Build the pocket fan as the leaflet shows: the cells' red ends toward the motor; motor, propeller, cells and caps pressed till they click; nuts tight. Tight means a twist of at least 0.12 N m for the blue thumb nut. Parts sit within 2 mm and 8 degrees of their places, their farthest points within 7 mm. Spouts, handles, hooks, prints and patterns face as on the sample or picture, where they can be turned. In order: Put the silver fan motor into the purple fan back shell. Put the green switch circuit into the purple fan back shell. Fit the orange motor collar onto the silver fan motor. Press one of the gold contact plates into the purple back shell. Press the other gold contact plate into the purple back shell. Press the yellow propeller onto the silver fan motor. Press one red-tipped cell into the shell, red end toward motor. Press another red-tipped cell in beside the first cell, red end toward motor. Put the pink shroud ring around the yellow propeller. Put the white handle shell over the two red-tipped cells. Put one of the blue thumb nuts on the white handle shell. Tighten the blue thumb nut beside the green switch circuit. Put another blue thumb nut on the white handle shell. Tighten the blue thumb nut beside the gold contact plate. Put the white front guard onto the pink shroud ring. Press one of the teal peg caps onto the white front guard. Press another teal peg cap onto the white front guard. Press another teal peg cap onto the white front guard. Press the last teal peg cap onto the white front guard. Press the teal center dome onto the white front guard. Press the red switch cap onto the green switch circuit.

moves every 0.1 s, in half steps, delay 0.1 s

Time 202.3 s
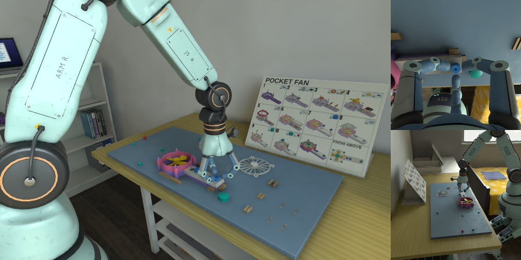C522 R510601400501600500535500406026t500479633i518510633m482511633e458473374

R500500500500380500500
R500500500500382500500
R500500500500380500500
R500500500500382500500
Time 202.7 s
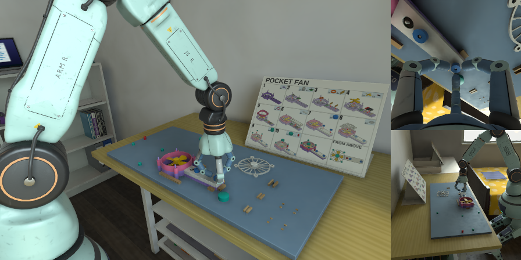C522 R510601400501600500595500469026t500479633i518510633m482511633e458473374

R502500499500382500500
R502500499500380500500
R500500500500380500500
R498500501500382500500
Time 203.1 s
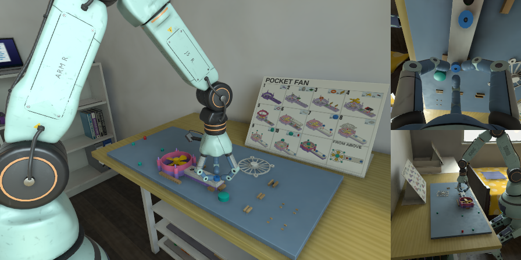C522 R510601399500600501589500545026t500479633i518510633m482511633e458474374

R500500500499380498500
R500500500499382498500
R500500500500382500500
R500500500500382500500
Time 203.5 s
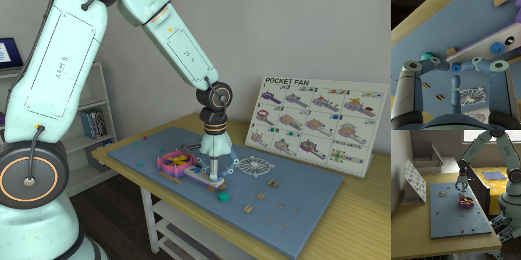C522 R510601399500600500509500600026t500479633i518510633m482511633e458474374

R500500500500380500500
R500500500499380498500
R500500500499382498500
R500500500500380500500
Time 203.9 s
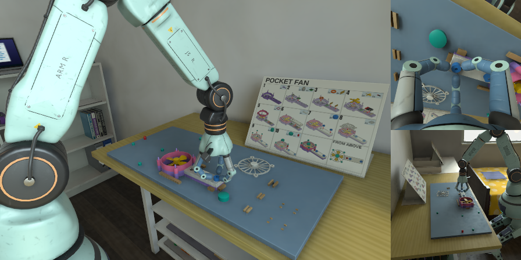C522 R510601399500600500428500570026t500479633i518510633m482511633e458474374

R500502500500380500500
R500502500500390500500
R500500500500430500500
R500500500500476500500
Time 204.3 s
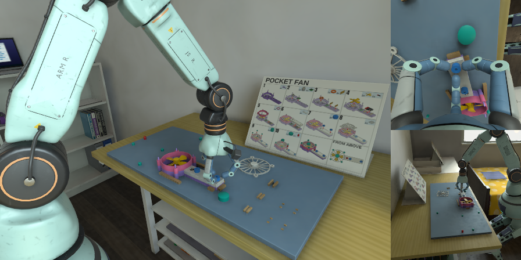C522 R510601399500600500401500489026t500479633i518510633m482511633e459474375

hold
hold
Rt500506500i495498500m505497500
hold
Ri495498500
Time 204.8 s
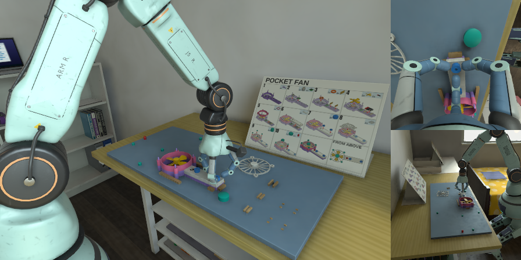C522 R510601399500600500402500479024t500481633i518510633m482510633e459474375

Rt500504500i495497500m505497500
Rt500504500i495497500m505497500
Rt500502500i499499499m501499499
Rt500503497i494497495m506497495
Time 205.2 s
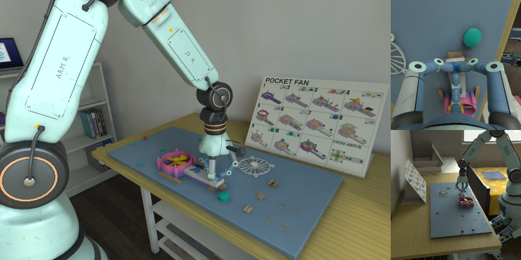C522 R510601400500600500402500479014t500486633i513508634m487508634e459474375

hold
Ri495497496
Ri494497496m506497496
R500500500500526500500t500504497i493496496m507496496
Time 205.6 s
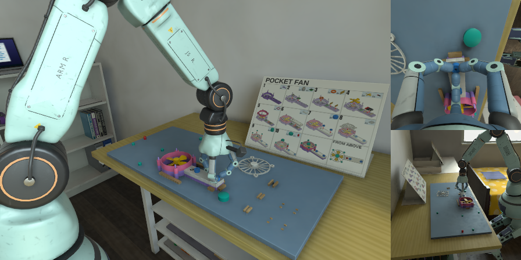C522 R510601400500600500402500479013t500486633i513507633m487507633e459474375

R500500500500574500500i493496495m507496495
R500500500500608500500t500505496i492496495m508495495
R500500500500616500500t500506496i491496494
R500500500500618500500t500507495i490495493m509495494
